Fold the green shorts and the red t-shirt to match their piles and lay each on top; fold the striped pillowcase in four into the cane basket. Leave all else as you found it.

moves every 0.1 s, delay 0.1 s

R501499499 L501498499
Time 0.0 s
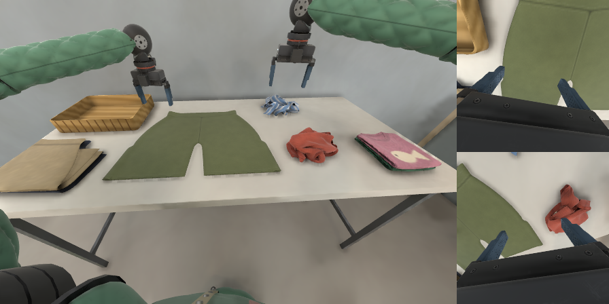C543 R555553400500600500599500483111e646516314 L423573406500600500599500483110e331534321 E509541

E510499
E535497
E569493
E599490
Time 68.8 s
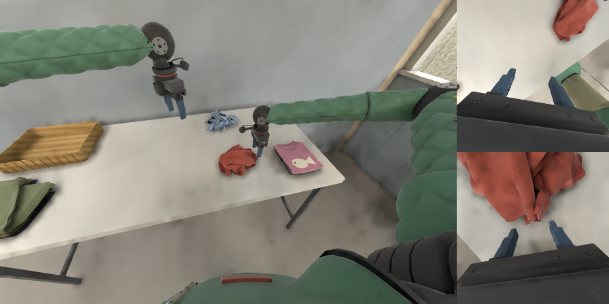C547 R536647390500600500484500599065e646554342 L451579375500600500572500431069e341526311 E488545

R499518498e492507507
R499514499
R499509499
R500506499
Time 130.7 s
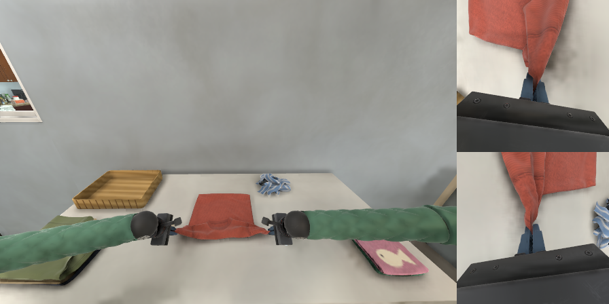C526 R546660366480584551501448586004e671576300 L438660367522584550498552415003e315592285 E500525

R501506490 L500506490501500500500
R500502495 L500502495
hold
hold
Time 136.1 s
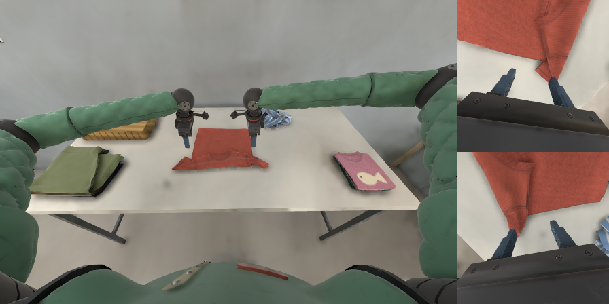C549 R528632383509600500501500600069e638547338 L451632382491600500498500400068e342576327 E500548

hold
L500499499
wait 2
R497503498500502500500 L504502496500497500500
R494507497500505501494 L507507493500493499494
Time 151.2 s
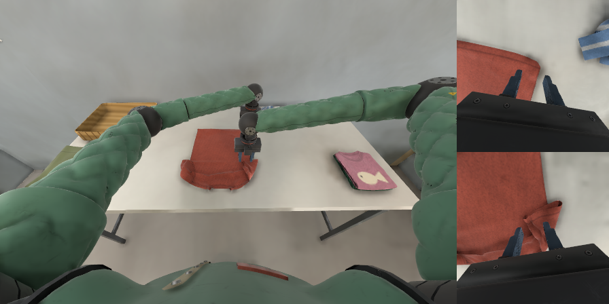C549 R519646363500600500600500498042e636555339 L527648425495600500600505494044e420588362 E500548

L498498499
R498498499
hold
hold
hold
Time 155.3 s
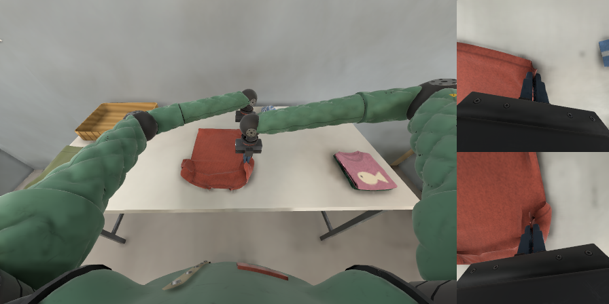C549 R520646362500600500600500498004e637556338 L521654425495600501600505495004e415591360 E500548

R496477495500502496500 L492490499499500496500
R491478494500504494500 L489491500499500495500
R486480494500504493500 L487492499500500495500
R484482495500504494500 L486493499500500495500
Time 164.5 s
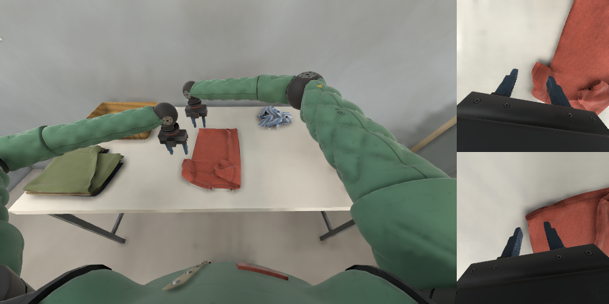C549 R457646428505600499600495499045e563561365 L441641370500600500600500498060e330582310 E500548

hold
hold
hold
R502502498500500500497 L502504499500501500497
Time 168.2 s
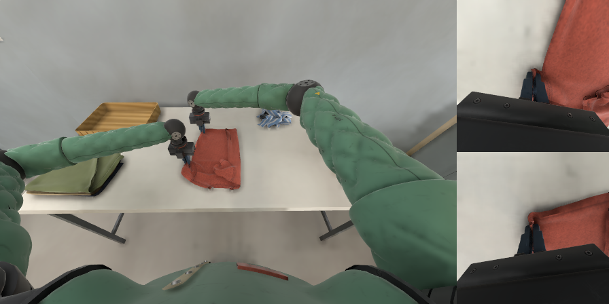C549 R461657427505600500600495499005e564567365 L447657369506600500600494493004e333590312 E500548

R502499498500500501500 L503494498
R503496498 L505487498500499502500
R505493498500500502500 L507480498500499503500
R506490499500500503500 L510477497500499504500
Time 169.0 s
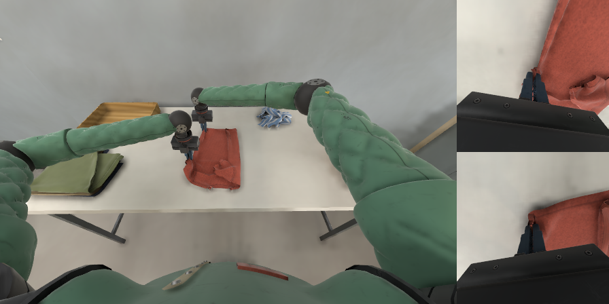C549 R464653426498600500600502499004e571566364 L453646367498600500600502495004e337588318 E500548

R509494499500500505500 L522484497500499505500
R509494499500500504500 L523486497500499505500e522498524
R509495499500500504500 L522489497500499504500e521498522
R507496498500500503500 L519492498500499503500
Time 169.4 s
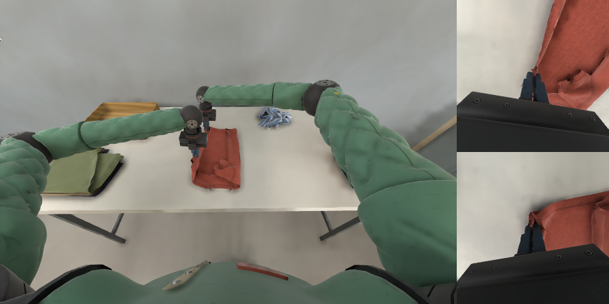C549 R467651426492600500600508498004e577567363 L461640366492600500600508497004e345587326 E500548

R507498499500500502500 L515494498500499502500
L510496498
R502498499500500501500
hold
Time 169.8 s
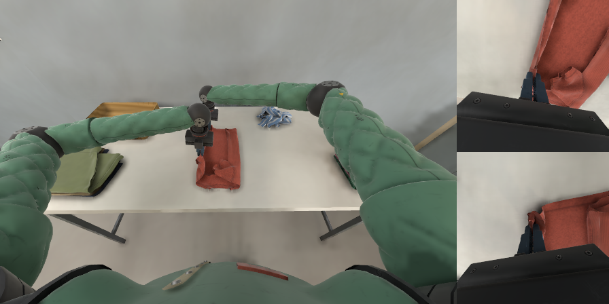C549 R469650426490599500599510499004e581567362 L466638365490599500599510498004e351586332 E500548

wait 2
R501499499
hold
L502498499
R502498499500500501500 L506499499500500502500
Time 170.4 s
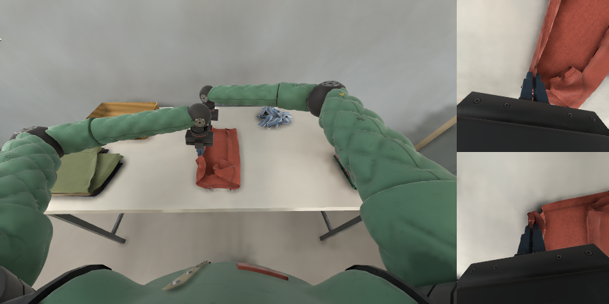C549 R469650426489599500599511498004e581567362 L466638365490599500599510498004e351586332 E500548

R503498499500500502500e499505499 L510500498500499504500
R506499499500500504500e503506499 L516501498500498506500
R507500499501500505500 L519502498500498507500e526494522
R508501499501500506500 L522505497500498508500e530485527
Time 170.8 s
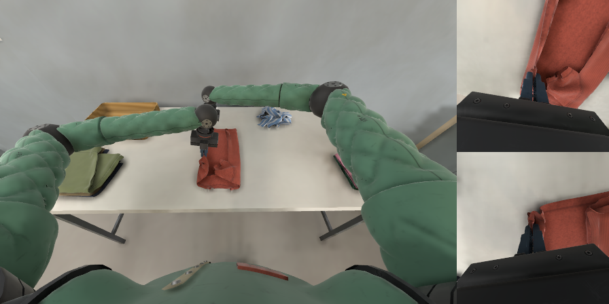C549 R470651426486599500599514498004e584567362 L471639365484599499599516500004e356587336 E500548

R507500499500500506500 L523505497501498508500e532478528
R507501499500500506500 L522508497500498509500e533480527
R507500499500500506500 L520508498500498509500e536479526
R507502499500500507500 L519511498499498509500e538479525
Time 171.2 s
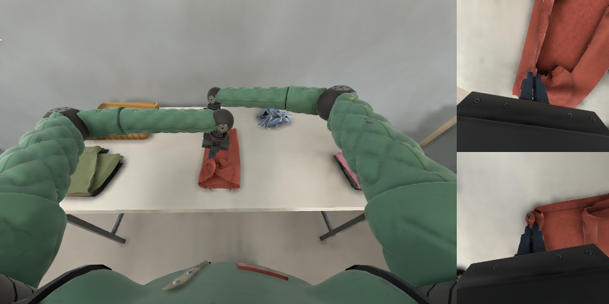C549 R472651426477597501597523499004e589570360 L479642364472596499596528503004e369579346 E500548

R508503499500500507500 L518512497499498509500e536481522
R506504499500500506500 L515513497500498508500e536483519
R506503499500500505500 L513513497500498507500e534482517
R504503498500500504500 L509510499500499506500e527485513
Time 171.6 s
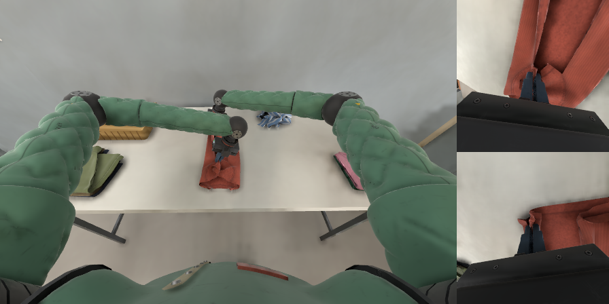C549 R475653426469595500595531499004e595574358 L485648363460592498592540506004e383570355 E500548

R503502499500500503500 L506507499499499504500e520489509
hold
R500499499 L501500498
hold
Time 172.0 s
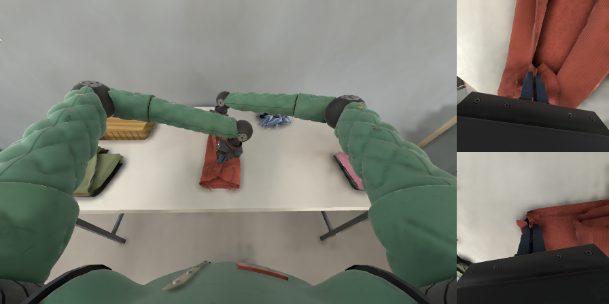C550 R476654426466594500594534499004e598576357 L487651363456590497589544506004e391564359 E500548

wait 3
R500499499
hold
hold
R500499499500500498505 L501499499501500498505
R502499499500500496518 L502499499501500496518
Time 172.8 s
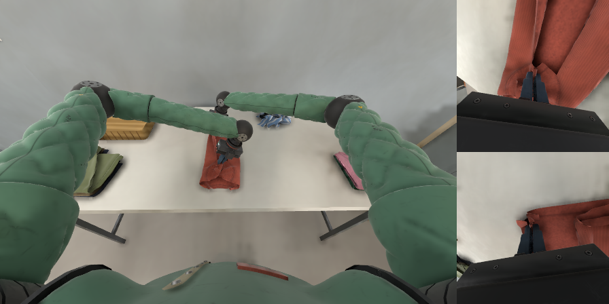C549 R476654426466594500594534499004e598576357 L488651363456590497590544506004e392564359 E500548

R503498499501500494500 L503499499501500494500
R506498499501500492512 L506498499501500492517
R509498498500500491500 L509498499501500491500
R514499498500500490503 L513499499501500490504
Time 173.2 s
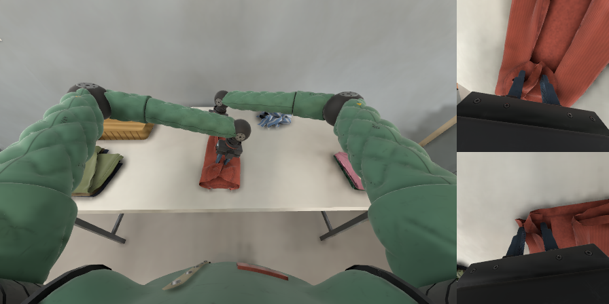C550 R477654426473596501596527499034e596573358 L489651363464593498593536507033e388566358 E500548

R520499499500500491500 L518499499501500489500
R525498499500500491504 L520497499501500488500
R528493499500498491500e501490501 L514490498501502488500
R527484498500496492503e504485500 L504484498500504488500
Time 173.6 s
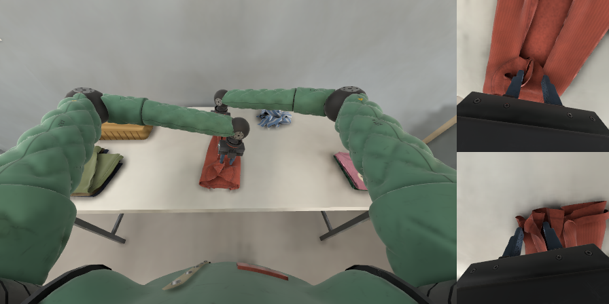C550 R485655426486599500599514498041e596569358 L496651363478598499597522507037e386569357 E500548

R527473496500495492500e506481500 L495476497500505487500
R528466494500494492500e510480498 L490472495500505488503e466493484
R527467493501490495500e513483497 L488478494500504491500
R529471492500486497500 L488486495499503495500
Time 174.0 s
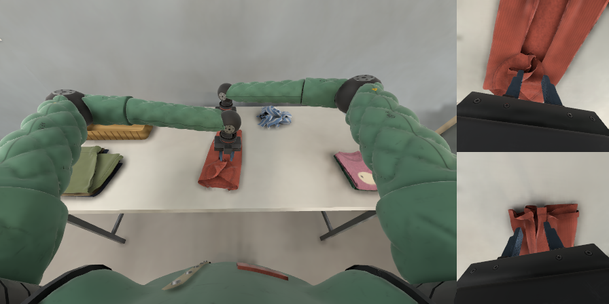C550 R496646424497600500600503505044e601560357 L495642362495600500600505501037e374567351 E500548

R531478490500484499500 L488495495497501499500
R532477489500484499504 L488495497497500500500
R532479485500483500500 L488496495497500500500
R531479482499483500505e526493488 L487496494497500500500
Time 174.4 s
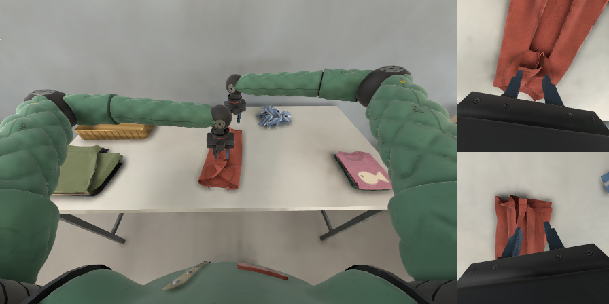C549 R508635421500600501596500526044e613553353 L490638361500600497600500498040e366565347 E500548

R531481480499483500500e527491486 L487497494497500500500
R532483479500483500500 L486497495497500500500
R531489479500485499500 L487499495497500501500
R527488482500487499500 L490496497498500501500
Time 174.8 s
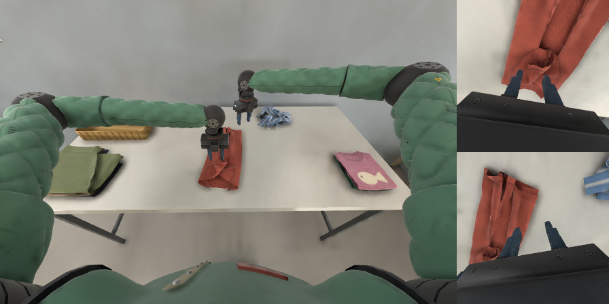C549 R521628413499600500587500550049e627548346 L484638359500600492600500498040e361566344 E500548

R521493484499490500500 L492499497498500500500
R515495488499493500500 L494499497
R507496494500496500500
L499499499
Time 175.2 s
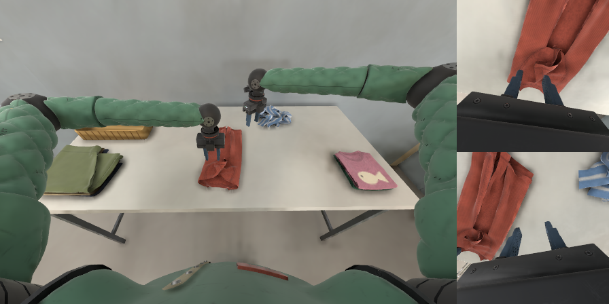C549 R530625407500600500578500562049e636547340 L480637358500599490600500498040e357565342 E500548

hold
hold
L501503499501498500500e504502502
L502508498503496500500e504503502
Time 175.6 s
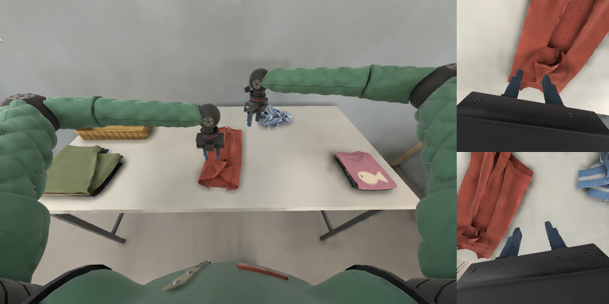C549 R531624406500600500577500563049e636547339 L480637358500599490600500498040e357565342 E500548

L503515498505493501500
L504519498507491501500
R500499499 L504519499506492500500
L502517499504495500500
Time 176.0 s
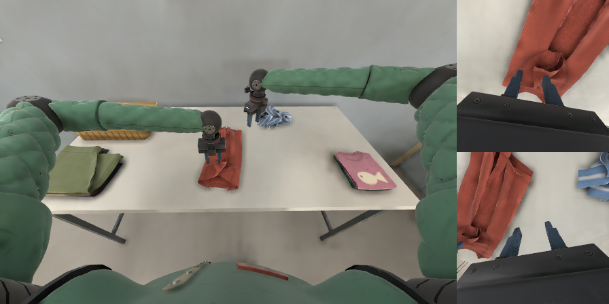C549 R531625407500600500577500563049e636547339 L481643358499600496600501507040e359568343 E500548

L501515499
L500512499501499500500
L500508498
L500504499
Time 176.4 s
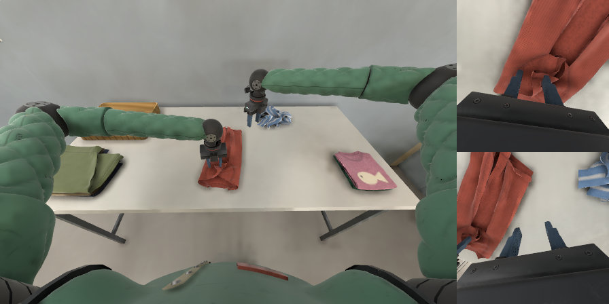C549 R531625406500600500577500563049e636547339 L482650358500600500599501512040e360572343 E500548

L500500499501500500497
L500499499500500500496
L500499499500500500509
hold
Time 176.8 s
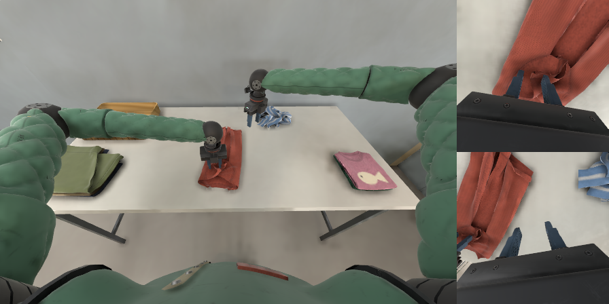C549 R531625406500600500577500563049e636547339 L482652358500600500599500512036e360573342 E500548

hold
hold
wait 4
L499498499
hold
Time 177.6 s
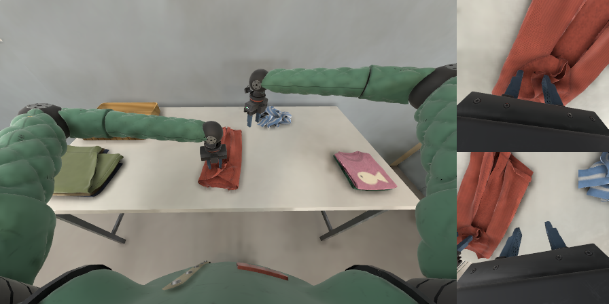C549 R531625406500600500577500563049e636547339 L482652358500600500599500512039e360573343 E500548

hold
L500499499
hold
L500499499500500500490
L500499499500500500490
L501499499500500500490
L502499499500500500493
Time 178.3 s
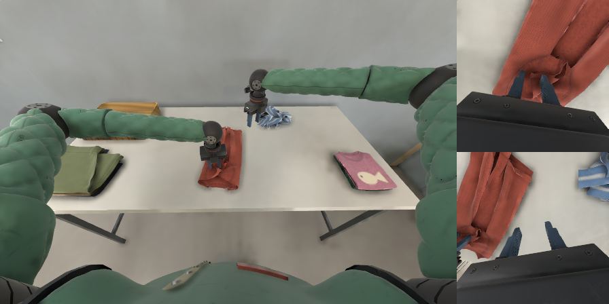C549 R531625406500600500577500563049e636547339 L482652358500600500599500512029e359573342 E500548

L502498499500500500490
L501498500500500500490
L501498500500500500490
L501499499500500500494
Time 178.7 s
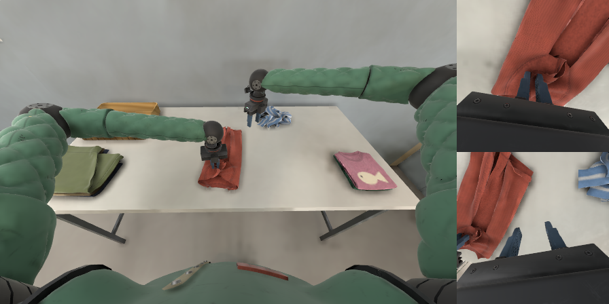C549 R531625406500600500577500563049e636547339 L483652358500600500599500512012e360573343 E500548

L502499499
L501499499501500500495
hold
hold
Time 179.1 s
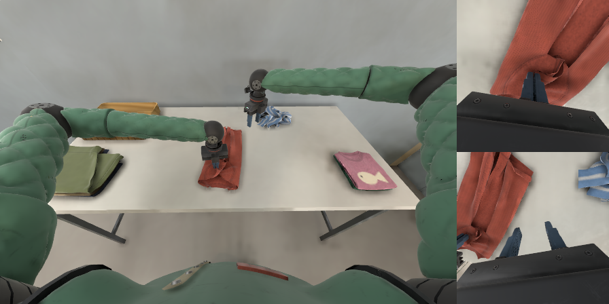C549 R531625406500600500577500563049e636547339 L483652358500600500599500512002e361573343 E500548

hold
L501495498499499501500
L503491498499499502500e509493507
L506487497499498504500e512492510
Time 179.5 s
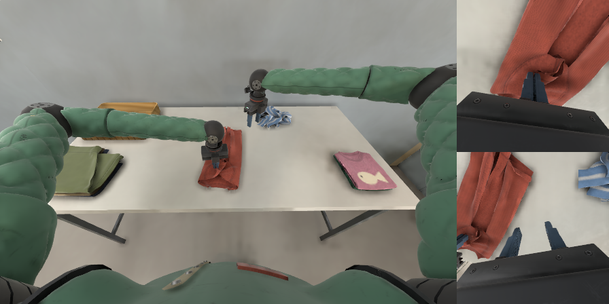C549 R531625406500600500577500563049e637547339 L483651358499600500599501513002e361573343 E500548

L508486496500497505500e517494512
L509489494499496505500e518496512
L510491494499496506500e520498513
L510495494499496508500e525499515
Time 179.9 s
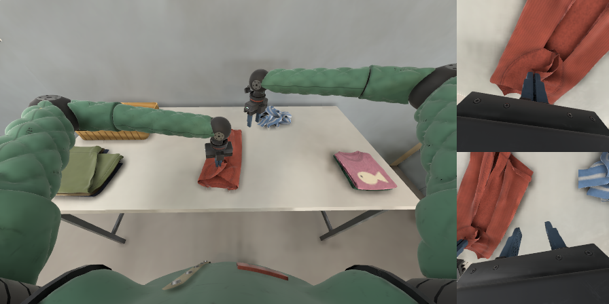C549 R531625406500600500577500563049e636547339 L487646356492600498598508518002e366570348 E500548

L510499493498496509500e529499516
L511502493498497509500
L511505493498497509500
L510507493498497508500
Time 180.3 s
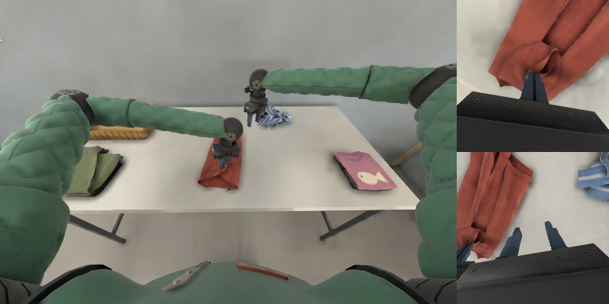C549 R531625406500600500577500563049e636547339 L492647354478598495595522522002e380569355 E500548

L509507494498497507500
L507507495499498506500
L505505496499499504500
L502503497
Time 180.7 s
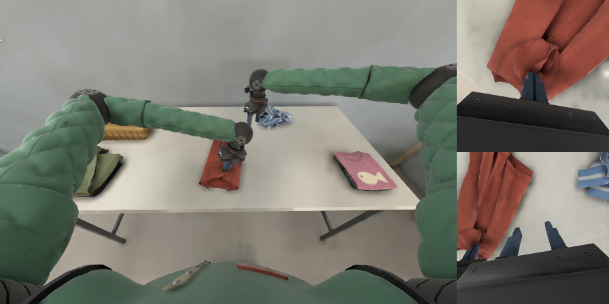C549 R531625406500600500577500563049e636547339 L495650352471595493592530525002e387570357 E500548

hold
hold
hold
R500498498500499500500 L500499499500500499510
R500498497500498500500 L501499499501500498513
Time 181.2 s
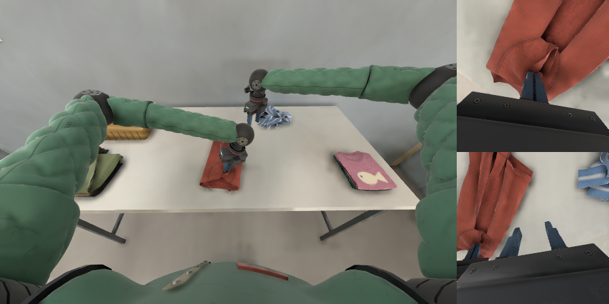C549 R531625406500600500577500563049e636547339 L495651352470595492592531525002e389571358 E500548

R500499494500497500500 L501498499501500496500
R501499491500496500500 L501497499502500495522
R502498488500495500500 L502497499502500494500
R502498485500494500500 L503496498502501493504
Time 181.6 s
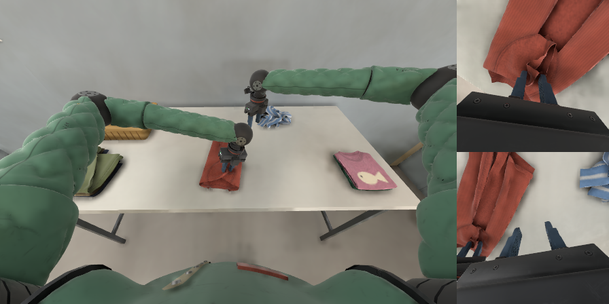C549 R531625404499600500575500566049e637547338 L496650352475597493593526525027e386571357 E500548

R503499481501492500500e507501495 L504492499502502492500
R503500478501490501500e508501494 L505489499502503492504
R503500476501490501500 L506487497502504493500
R504501476501491501500 L506486497502504493500
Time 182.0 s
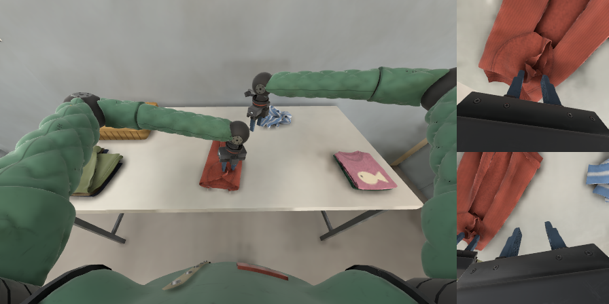C549 R533625397499600501567500574049e642547335 L498648352485599496596516523035e382572355 E500548

R504501480501494501500 L505488498501502495500
R502500485500496501500 L503491499501502496500
R500500492500498500500 L501495499
R499500496500499500500
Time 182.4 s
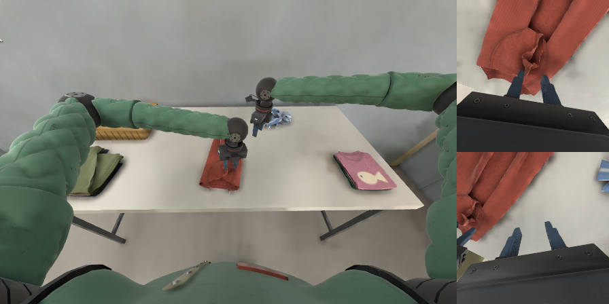C549 R534626390497600502559500580049e646548332 L500643351492600499598508519035e380571355 E500548

hold
hold
R499498499
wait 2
R498498499
hold
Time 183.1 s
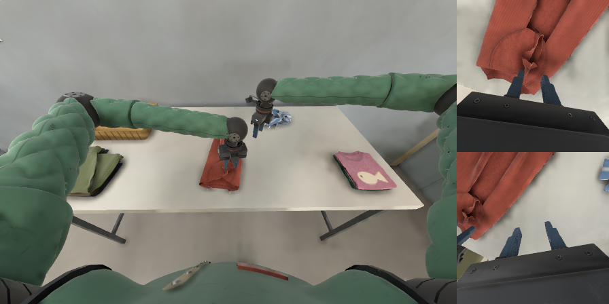C549 R534626389497600502559500581049e646548331 L500643351493600499598507519035e379571354 E500548

hold
hold
R499499496500499500500 L495496499500503500503
R498499491500498500500 L490494498500507499504
R497500486501496501500 L485492498501511499500
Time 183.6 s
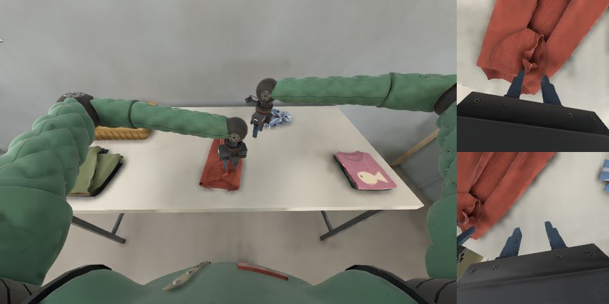C549 R534626389497600502558500581049e646548331 L499643351493600499598507518035e379570354 E500548

R496501483501495501503 L482492497501514498500e480491491
R496502481501495501500 L480491497501516498500
R495502480501495501500 L478490497501518498504
R495502480500494501500e502502499 L479491497501518499500
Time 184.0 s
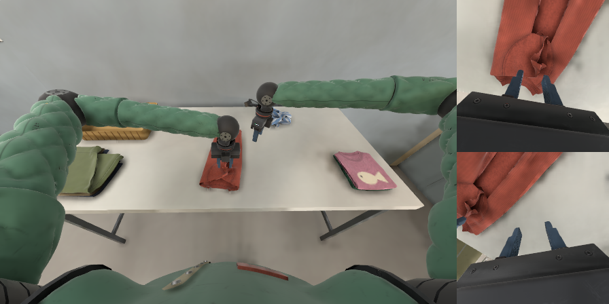C549 R533627382495600503553500585050e648549330 L493640351495600501600505498039e371567351 E500548

R495502480500494501500 L480492497501518498500
R494502480501494502500 L481493497501518498500
R494504480501494502500 L482493497501518498504
R494503480501494501500 L484494496502518498500
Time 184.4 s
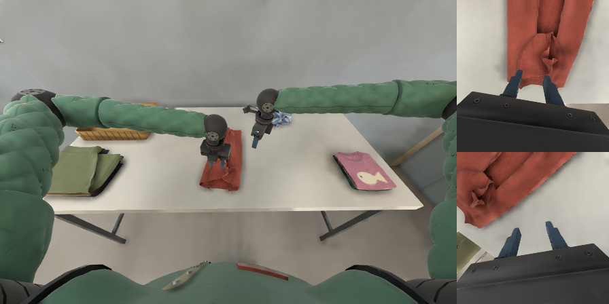C549 R531629374493600504546500589052e650550328 L484637350499600504596502472043e361564345 E500548

R493503480500494501500 L486495497502518498500
R493503480500495501500 L487496496501519499500
R493503480501495501500 L489497496501518499500e486496490
R493504480501495501500 L491499496501518498500e487497490
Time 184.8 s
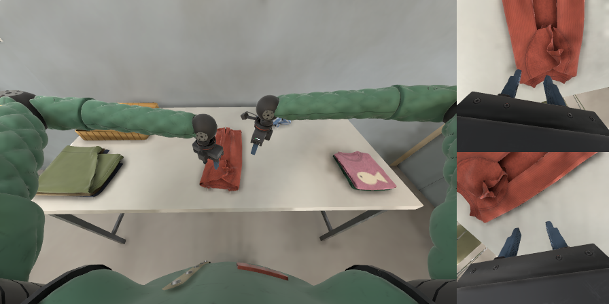C549 R528631367491600504538500592052e651552328 L479636349503600506585501448047e353562340 E500548

R492504481500495502500e496503502 L491499495501518498503e489498490
R492504481500496502500 L491499495500519498500e489498490
R491503481500496501500 L492499495500519498500
R491504481500496501500 L493500495501518499500
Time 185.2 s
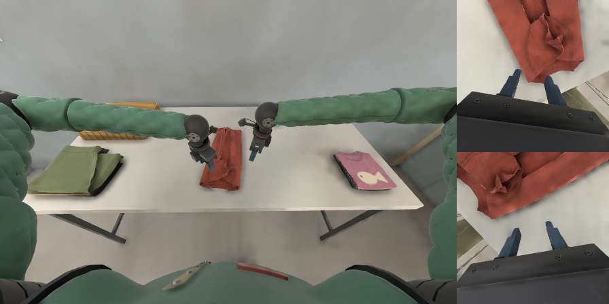C549 R525633359488599504532500595052e651552328 L475635348507600505568499427050e347560335 E500548

R490504481500496501500 L493501494501518499500
R490504482500496501500 L493501494501518498500
R489504481500496501500 L494501494501518498500
R489505481500496501500 L494502494501518498500
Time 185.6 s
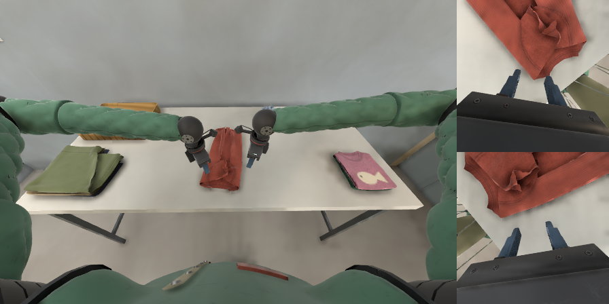C549 R521635352487599503526500596052e649555329 L472636346510599504547499412050e343560331 E500548

R489505481501496501500 L495503494500519499500
R489505482501496501500 L496503494500518499500e496499496
R488505481500495502500 L496504493501518498500e496498495
R487505483500496502500 L497504493501518498500e495501495
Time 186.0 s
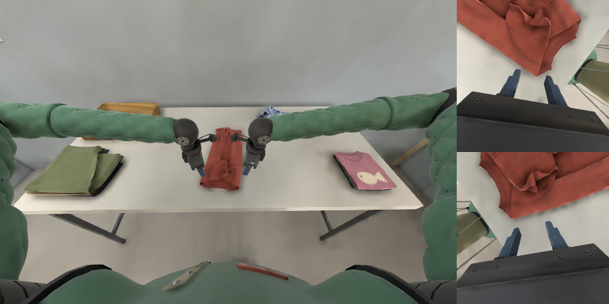C549 R516638345486599503521500598052e647557332 L470638344513599501522498402050e340560328 E500548

R487506482500496501500 L498505493501518498500
R488505484500496501500 L498505494501516499500
R490504486500497501500 L499505495501514499500
R492502490500498501500 L500503496500511499500
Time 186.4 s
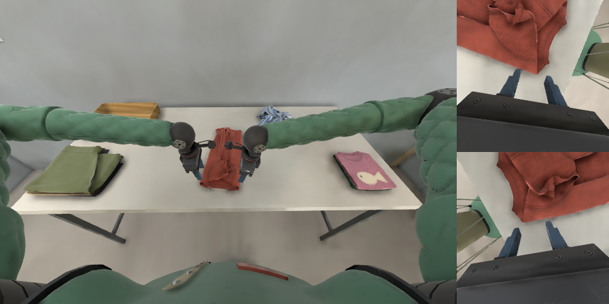C549 R511640338484599502514500599052e643561335 L469640341516599499497500400050e338560326 E500548

R495501493 L501502496500507499500
R497500495500499500500 L501501497500504500500
hold
hold
